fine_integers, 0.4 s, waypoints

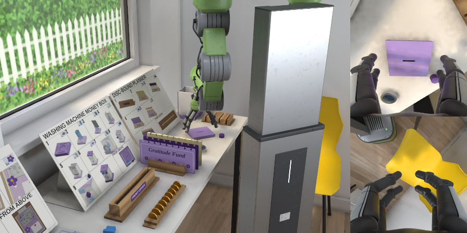R 354 -433 200, 0 0 -100, 99 -14 -1, 27, tips 18 -21 147, 18 22 146, -18 21 147, -18 -21 147. L 374 96 43, 0 0 -100, -5 -100 0, 126, tips 18 74 147, 18 -74 147, -18 -74 147, -18 74 147. Base. Camera -1208 865 812, 86 -35 -38, -38 -92 -1
35367,-43272,20043,-23627,-20622,29,2700,1801,-2135,14660,1842,2165,14627,-1842,2145,14672,-1842,-2126,14672,37369,9612,4333,31365,-708,5,12610,1842,7399,14658,1842,-7405,14655,-1842,-7405,14655,-1842,7407,14654,0,0,0

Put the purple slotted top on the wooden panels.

35377,-43283,20042,-23628,-20624,26,2747,1800,-2126,14660,1842,2283,14614,-1842,2229,14659,-1842,-2124,14678,37275,9576,2916,31448,-721,7,12288,1842,6899,14658,1842,-6905,14655,-1842,-6905,14655,-1842,6907,14654,-3,16,-6
